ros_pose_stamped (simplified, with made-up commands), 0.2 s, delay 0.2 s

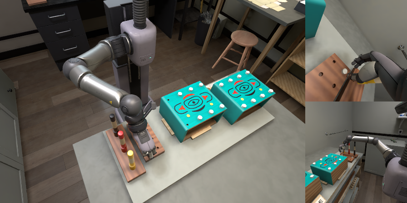R 603 -252 95, -1 0 -100, 100 0 -1, 24, tips 12 21 105, 20 57 106, 5 58 106, -8 33 55. Base. Camera 800 -374 708, -50 33 -80, 49 87 4
pose: {position: {x: 0.6028, y: -0.2524, z: 0.0947}, orientation: {x: -0.706, y: -0.708, z: 0.004, w: 0.001}}
gripper: {position: 0.0240}
thumb: {thumb_x: 0.0124, thumb_y: 0.0210, thumb_z: 0.1048}
index: {index_x: 0.0202, index_y: 0.0574, index_z: 0.1057}
middle: {middle_x: 0.0054, middle_y: 0.0577, middle_z: 0.1056}
ring: {ring_x: -0.0080, ring_y: 0.0335, ring_z: 0.0555}
base: {forward: 0.0000, left: 0.0000, turn_left: 0.000}

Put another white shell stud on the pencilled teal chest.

pose: {position: {x: 0.6014, y: -0.2511, z: 0.0842}, orientation: {x: -0.706, y: -0.708, z: 0.004, w: 0.001}}
gripper: {position: 0.0239}
thumb: {thumb_x: 0.0126, thumb_y: 0.0205, thumb_z: 0.1048}
index: {index_x: 0.0202, index_y: 0.0573, index_z: 0.1057}
middle: {middle_x: 0.0053, middle_y: 0.0578, middle_z: 0.1056}
ring: {ring_x: -0.0080, ring_y: 0.0334, ring_z: 0.0549}
base: {forward: -0.0001, left: 0.0001, turn_left: 0.000}
